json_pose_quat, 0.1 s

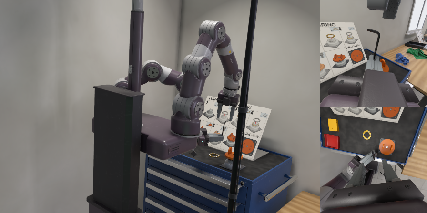R 414 -154 265, 13 16 -98, 35 -93 -11, 50. L 429 -134 149, 76 -64 0, -63 -75 -21, 4. Base. Camera -1048 -1006 701, 73 64 -24, 67 -74 6
{"right": {"position": [0.414, -0.154, 0.265], "rotation": [0.071, -0.980, -0.171, -0.077], "gripper": 0.050}, "left": {"position": [0.429, -0.134, 0.149], "rotation": [0.170, 0.633, -0.312, 0.688], "gripper": 0.004}, "base": [0.000, 0.000, 0.000]}

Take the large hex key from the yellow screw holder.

{"right": {"position": [0.414, -0.154, 0.262]}, "left": {"gripper": 0.000}}
